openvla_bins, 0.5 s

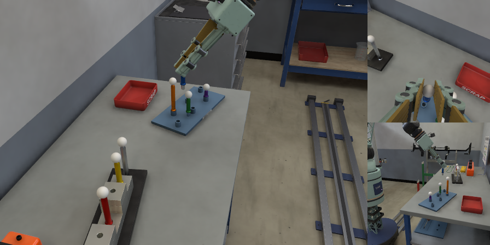R 0 -169 974, -62 69 37, -16 -58 80, 22. Camera 1531, 0 -82 -57

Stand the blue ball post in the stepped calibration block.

89 169 53 126 85 97 0
